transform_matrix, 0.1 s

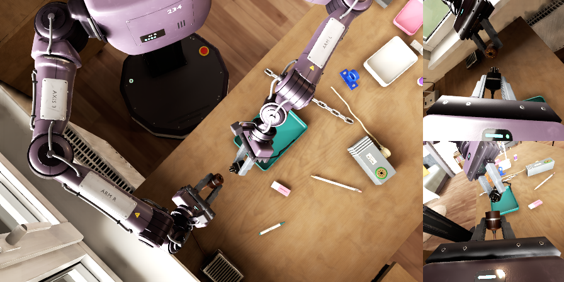R 536 -36 193, -41 77 -50, 91 30 -29, 31. L 523 54 202, 42 -58 -69, -84 3 -54, 31. Base. Camera 570 -60 1338, -12 6 -99, 39 92 0
right matrix: 0.075 0.911 -0.406 0.536 0.569 0.296 0.768 -0.036 0.819 -0.289 -0.496 0.193; gripper: 0.031
left matrix: -0.331 -0.844 0.422 0.523 -0.812 0.027 -0.583 0.054 0.481 -0.536 -0.694 0.202; gripper: 0.031
base: 0.000 0.000 0.000

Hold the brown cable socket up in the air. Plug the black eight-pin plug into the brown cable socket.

right matrix: 0.111 0.888 -0.447 0.534 0.567 0.313 0.762 -0.037 0.817 -0.337 -0.468 0.197; gripper: 0.000
left matrix: -0.399 -0.778 0.485 0.524 -0.846 0.108 -0.522 0.048 0.354 -0.618 -0.702 0.211; gripper: 0.001
